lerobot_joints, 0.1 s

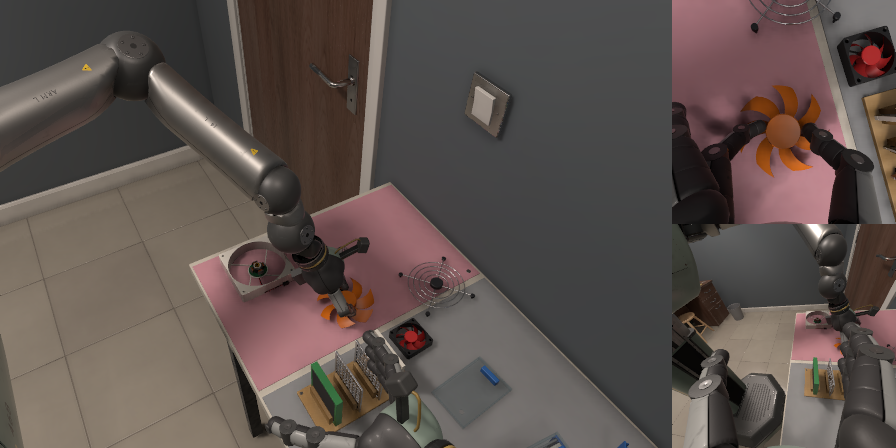R joints 44 64 -35 111 -66 47 137, 435 -152 277, -18 93 -33, 98 17 -7, 126, tips 0 -75 145, 23 74 147, 0 74 147, -23 74 147. L joints 94 27 -121 95 -44 -18 -134, 624 98 25, 40 -14 -90, -34 -94 0, 42, tips 0 30 145, 23 -102 129, 0 -29 147, -23 -103 129. Torso joints 766. Camera 285 -385 846, 37 58 -72, 85 -52 2
{"right_j1.pos": 44.0, "right_j2.pos": 64.3, "right_j3.pos": -34.9, "right_j4.pos": 111.0, "right_j5.pos": -66.4, "right_j6.pos": 47.4, "right_j7.pos": 137.2, "right_grip.pos": 100, "right_thumb_x.pos": 0.0, "right_thumb_y.pos": -75.3, "right_thumb_z.pos": 145.1, "right_index_x.pos": 23.0, "right_index_y.pos": 73.6, "right_index_z.pos": 146.7, "right_middle_x.pos": 0.0, "right_middle_y.pos": 73.6, "right_middle_z.pos": 146.7, "right_ring_x.pos": -23.0, "right_ring_y.pos": 73.6, "right_ring_z.pos": 146.7, "left_j1.pos": 94.3, "left_j2.pos": 26.7, "left_j3.pos": -120.8, "left_j4.pos": 95.4, "left_j5.pos": -43.7, "left_j6.pos": -17.6, "left_j7.pos": -134.4, "left_grip.pos": 33, "left_thumb_x.pos": 0.0, "left_thumb_y.pos": 30.5, "left_thumb_z.pos": 144.8, "left_index_x.pos": 23.0, "left_index_y.pos": -102.3, "left_index_z.pos": 129.1, "left_middle_x.pos": 0.0, "left_middle_y.pos": -28.8, "left_middle_z.pos": 146.5, "left_ring_x.pos": -23.0, "left_ring_y.pos": -102.6, "left_ring_z.pos": 128.9, "t1.pos": 766.3}

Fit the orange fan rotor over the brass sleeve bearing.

{"right_j1.pos": 44.0, "right_j2.pos": 64.3, "right_j3.pos": -34.9, "right_j4.pos": 111.0, "right_j5.pos": -66.4, "right_j6.pos": 47.4, "right_j7.pos": 137.2, "right_grip.pos": 100, "right_thumb_x.pos": 0.0, "right_thumb_y.pos": -75.3, "right_thumb_z.pos": 145.1, "right_index_x.pos": 23.0, "right_index_y.pos": 73.6, "right_index_z.pos": 146.8, "right_middle_x.pos": 0.0, "right_middle_y.pos": 73.6, "right_middle_z.pos": 146.8, "right_ring_x.pos": -23.0, "right_ring_y.pos": 73.6, "right_ring_z.pos": 146.7, "left_j1.pos": 94.3, "left_j2.pos": 26.7, "left_j3.pos": -120.8, "left_j4.pos": 95.4, "left_j5.pos": -43.7, "left_j6.pos": -17.6, "left_j7.pos": -134.4, "left_grip.pos": 18, "left_thumb_x.pos": 0.0, "left_thumb_y.pos": 28.0, "left_thumb_z.pos": 144.8, "left_index_x.pos": 23.0, "left_index_y.pos": -101.9, "left_index_z.pos": 129.6, "left_middle_x.pos": 0.0, "left_middle_y.pos": -25.4, "left_middle_z.pos": 146.6, "left_ring_x.pos": -23.0, "left_ring_y.pos": -102.6, "left_ring_z.pos": 128.8, "t1.pos": 766.3}
